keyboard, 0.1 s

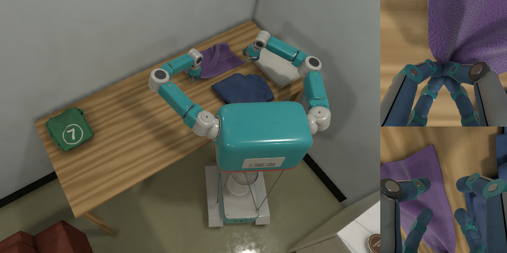R 354 1426 1241, -15 95 26, -50 15 -85, 42, tips 0 -28 123, 27 0 123, 0 27 123, -27 0 123. L 24 1510 1142, 0 100 6, 24 -5 97, 3, tips 0 10 123, 8 0 123, 0 -7 122, -9 0 121. Base. Camera 2351, 0 88 47, 100 0 0

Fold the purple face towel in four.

R> a7 f3 w11 i2 q2 L> x3
